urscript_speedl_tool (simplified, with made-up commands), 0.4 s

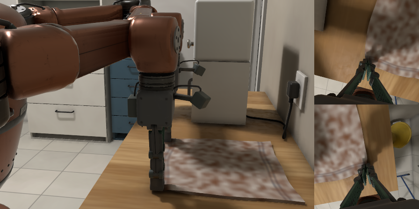R 1 321 591, 1 100 0, -11 0 -99, 3. L 23 319 827, 0 100 0, -11 0 -99, 3. Camera 1064, 0 28 96, 100 0 0

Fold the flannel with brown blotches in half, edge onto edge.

right: speedl(in_tool([0.006, 0.000, -0.130, 0.00, 0.00, 0.00]), a=5)
right: rq_move(255)
left: speedl(in_tool([0.006, 0.001, -0.127, 0.00, 0.00, 0.00]), a=5)
left: rq_move(255)
